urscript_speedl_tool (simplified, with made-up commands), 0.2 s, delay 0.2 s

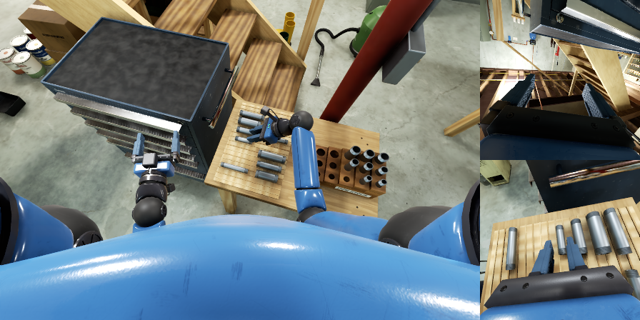R 50 709 427, -68 71 20, 29 0 96, 28. L -244 522 308, -9 5 99, -100 0 -9, 94. Base. Head 0 66. Camera 1601, 0 91 41, 100 0 0

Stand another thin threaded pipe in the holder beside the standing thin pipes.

right: speedl(in_tool([0.018, 0.000, 0.054, 0.00, 0.00, 0.00]), a=5)
right: rq_move(180)
left: speedl(in_tool([0.000, 0.000, 0.000, 0.00, 0.00, 0.00]), a=5)
left: rq_move(0)
set_base([0.000, 0.000, 0.00])
set_head([0.00, 0.00])
